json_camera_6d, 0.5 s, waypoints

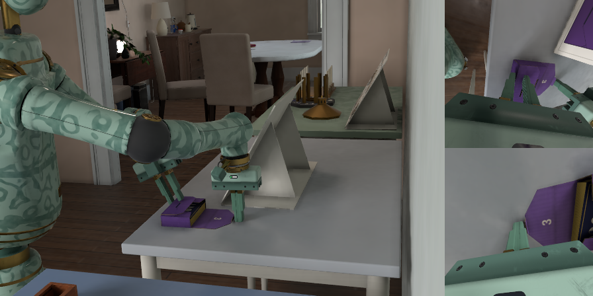R 41 163 1402, 8 96 25, -96 1 26, 0. L -120 125 1474, 45 89 11, 86 -39 -34, 17. Base. Camera 530, -5 -97 -26
{"right": {"position": [0.041, 0.163, 1.402], "rotation": [-0.254, 0.263, -0.931, -0.964, 0.008, 0.265], "gripper": 0.000}, "left": {"position": [-0.120, 0.125, 1.474], "rotation": [0.257, -0.249, 0.934, 0.856, -0.389, -0.340], "gripper": 0.017}, "base": [0.000, 0.000, 0.000]}

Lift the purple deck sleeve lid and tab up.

{"right": {"position": [0.032, 0.165, 1.404], "rotation": [-0.254, 0.263, -0.931, -0.964, 0.009, 0.266], "gripper": 0.000}, "left": {"position": [-0.119, 0.127, 1.475], "rotation": [0.257, -0.248, 0.934, 0.857, -0.387, -0.339], "gripper": 0.016}, "base": [0.000, 0.000, 0.000]}
